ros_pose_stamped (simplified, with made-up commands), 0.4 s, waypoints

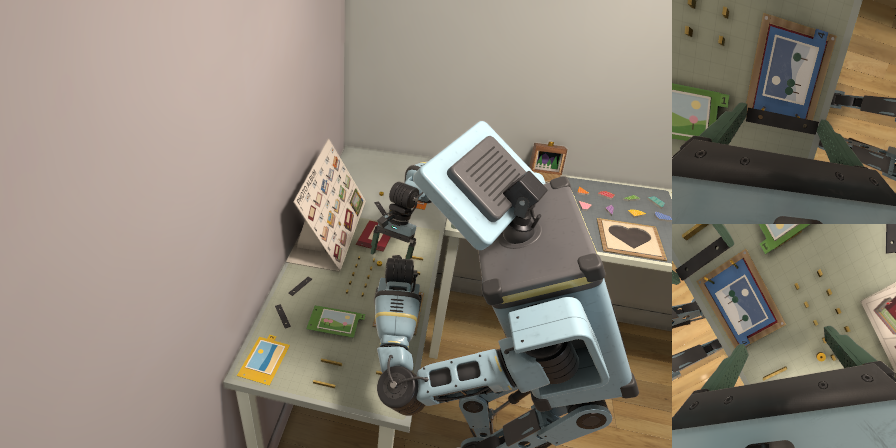R 407 -266 113, 14 31 -94, 92 -40 0, 107. L 374 -79 79, -4 -29 -96, -99 12 0, 99. Base. Camera 418 1006 1222, 10 -78 -61, -99 -13 0
right_pose: {position: {x: 0.4074, y: -0.2659, z: 0.1125}, orientation: {x: -0.824, y: -0.539, z: -0.145, w: 0.095}}
right_gripper: {position: 0.1069}
left_pose: {position: {x: 0.3737, y: -0.0791, z: 0.0787}, orientation: {x: 0.656, y: -0.740, z: 0.097, w: 0.111}}
left_gripper: {position: 0.0985}
base: {forward: 0.0000, left: 0.0000, turn_left: 0.000}

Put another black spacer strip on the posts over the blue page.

right_pose: {position: {x: 0.4074, y: -0.2657, z: 0.1127}, orientation: {x: -0.824, y: -0.539, z: -0.145, w: 0.095}}
left_pose: {position: {x: 0.3737, y: -0.0799, z: 0.0650}, orientation: {x: 0.657, y: -0.739, z: 0.100, w: 0.111}}
left_gripper: {position: 0.0960}
